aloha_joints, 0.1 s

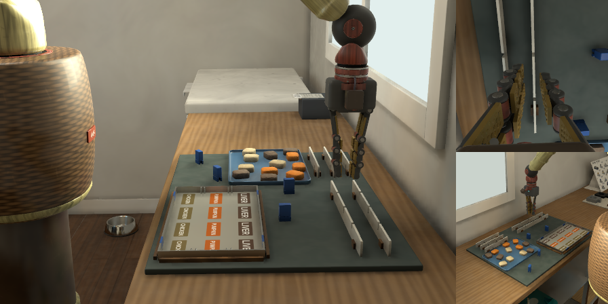R joints 11 56 23 55 0 47 76, 762 -140 121, -1 0 -100, -100 -5 1, 20. Torso joints 423. Camera 583 -1284 487, -5 96 -28, 100 5 -2
[0.191, 0.982, 0.399, 0.953, 0.000, 0.816, 1.327, 0.15, 0.423]

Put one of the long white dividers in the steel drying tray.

[0.190, 0.991, 0.407, 0.952, -0.007, 0.793, 1.345, 0.15, 0.423]
